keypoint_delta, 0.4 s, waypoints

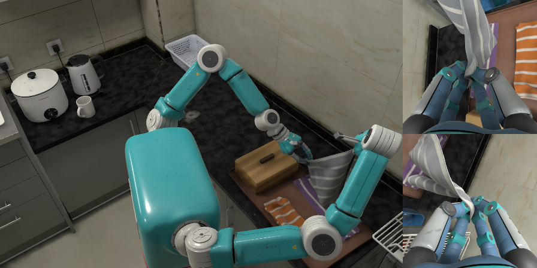R 430 822 770, 15 76 63, 89 -38 25, 0, tips 0 -3 123, 7 0 125, 0 8 128, -4 0 127. L 314 1009 891, 67 65 -36, -41 -8 -91, 0, tips 0 4 123, 9 0 126, 0 -6 124, -5 0 127. Base. Camera 1259, -5 69 72, 100 7 0

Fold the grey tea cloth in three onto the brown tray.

R497520486520503492521503487t500533467i456500447m500447437r553500438 L492484490513511552507504554t500465467i452500443m500543447r549500440 B500500500
